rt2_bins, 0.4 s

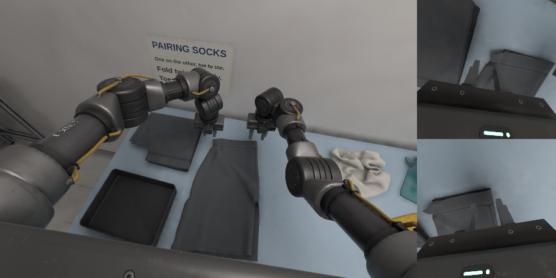R 645 -128 875, 0 0 -100, 2 -100 0, 41. L 621 74 893, 17 0 -98, 3 -100 0, 30. Base. Head 8 54. Camera 123 10 1541, 58 8 -81, 14 -99 0

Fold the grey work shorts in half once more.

0 128 127 106 128 128 128 161 128 128 106 128 128 128 185 128 128 128 128 128
